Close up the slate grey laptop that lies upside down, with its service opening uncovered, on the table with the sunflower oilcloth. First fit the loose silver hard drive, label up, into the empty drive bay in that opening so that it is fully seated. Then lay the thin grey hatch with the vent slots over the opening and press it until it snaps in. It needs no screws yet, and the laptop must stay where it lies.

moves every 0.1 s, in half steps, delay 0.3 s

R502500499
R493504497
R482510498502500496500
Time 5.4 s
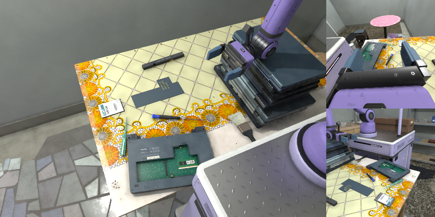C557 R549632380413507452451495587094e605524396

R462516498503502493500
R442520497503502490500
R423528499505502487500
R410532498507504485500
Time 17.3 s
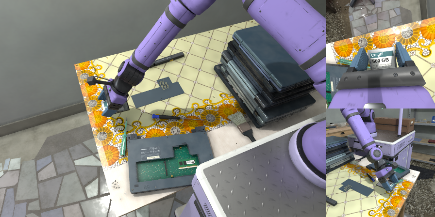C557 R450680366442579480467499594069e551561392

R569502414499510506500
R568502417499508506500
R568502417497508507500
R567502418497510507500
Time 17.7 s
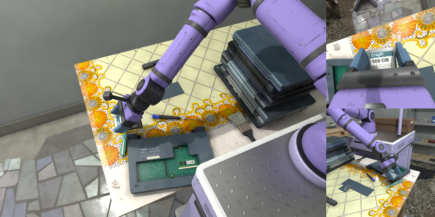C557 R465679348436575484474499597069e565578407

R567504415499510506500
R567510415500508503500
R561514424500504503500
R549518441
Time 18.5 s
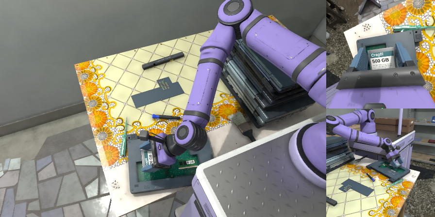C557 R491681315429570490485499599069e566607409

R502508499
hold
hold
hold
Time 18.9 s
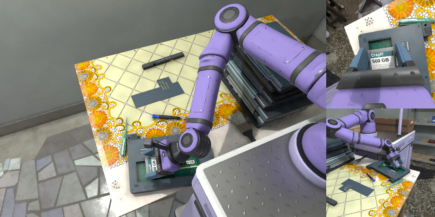C557 R493684312429570490485499599069e565611408

hold
hold
R505500497
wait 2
R495502496499500498500
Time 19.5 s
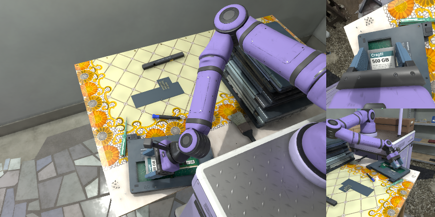C557 R493685312429570490485499599069e565612408

R485502493499500496500
R477504489499498496500
R473506487500498497500
R479510491
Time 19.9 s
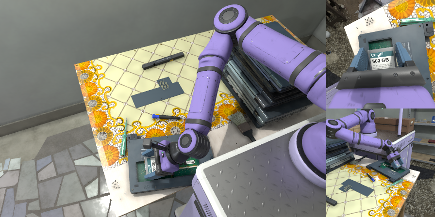C557 R492685312430571489485500599069e564612407

R485514493
R493514497
R500514497
R504512499
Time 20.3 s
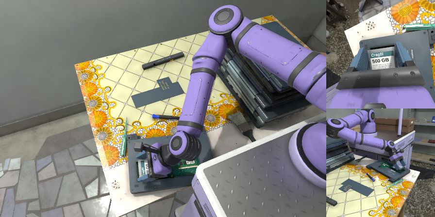C557 R486687310431572489484500599069e559611404

R506508498
R507506500
R507506500
R506506501
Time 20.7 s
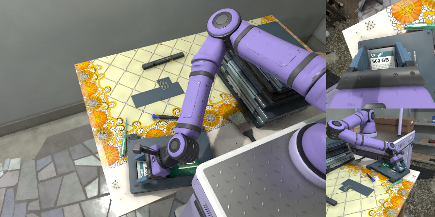C557 R486689310431572489484500599069e559613404

R504506499
R503504498500500500500
hold
hold
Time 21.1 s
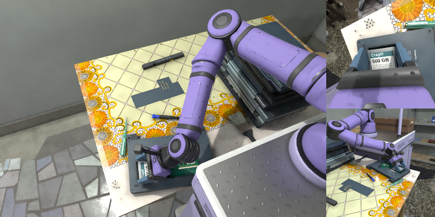C557 R487690310432572489484500599069e559614404

R502502499500500500510
hold
hold
hold
R503500500
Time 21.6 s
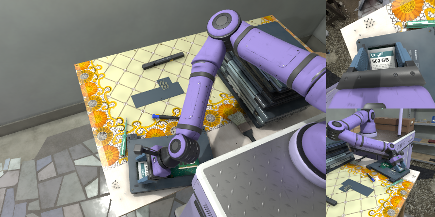C557 R487691310432572489484500599072e559614404

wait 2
R503494500
R504486499500500500460
R513484501501500502460
R523488501500500503460
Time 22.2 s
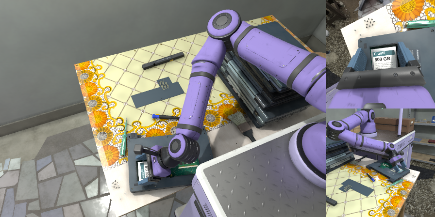C557 R487691310432572489484500599079e559614404

R530496503500500503460
R530504503500500503471
R523512501
R514516500
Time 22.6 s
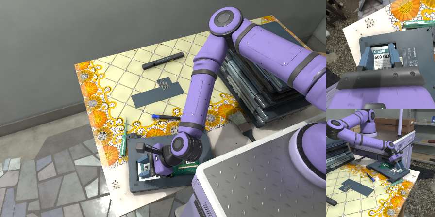C557 R489688310431572489484500599029e561613405

R507518500
R504516499
R504512499
R503508500
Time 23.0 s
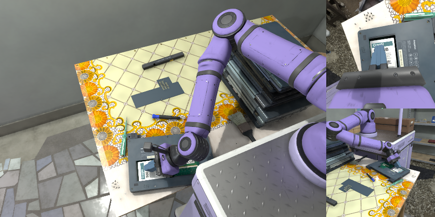C557 R494690311430571488484500599000e564616407

R502510499
R502514499
R504514499
hold
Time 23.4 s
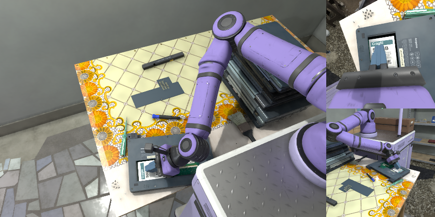C557 R494691311430570488484500599000e565617407

hold
hold
R500512500
R500510500
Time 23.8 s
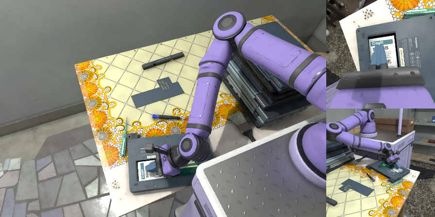C557 R494691311430570488484500599000e565618407

R498508501
R496508501
hold
R497508500
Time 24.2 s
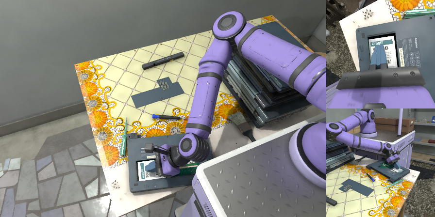C557 R494691311430570488484500599000e565617407

R500510500
R502512499
R504514499
R506516498
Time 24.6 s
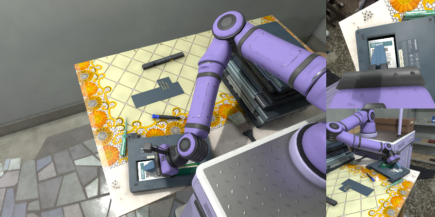C557 R493691311430570488484500599000e565617407

hold
R504516499
hold
hold
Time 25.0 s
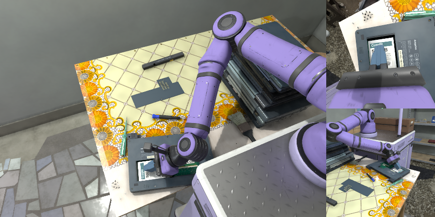C557 R493691311430570488484500599000e565617407

hold
R503510500
R506502501
R517494500502502499500
R531488502
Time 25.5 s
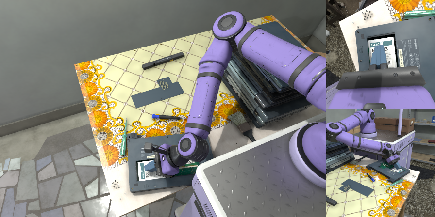C557 R493691311430570488484500599000e565617407

R542490504
R546496506
R548502505
R543504506500502500500
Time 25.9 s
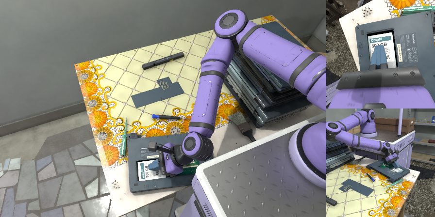C557 R498690312430571489485500599000e567616408

R526502501
R512502499
hold
hold
